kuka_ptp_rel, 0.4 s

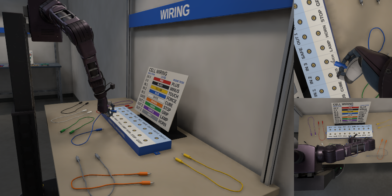R joints 37 70 -105 101 10 -29 -127, 324 -327 112, 73 36 -59, -44 -42 -80, 2, tips 15 26 90, 16 45 92, 6 38 52, -8 35 48, -18 34 44. Torso joints 935. Base. Camera -29 -1393 481, 45 86 -25, 89 -46 3

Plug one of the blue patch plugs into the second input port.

PTP_REL {A1 -0.65, A2 -1.51, A3 4.10, A4 -3.84, A5 8.93, A6 10.76, A7 10.14}
GRIP(0.0)
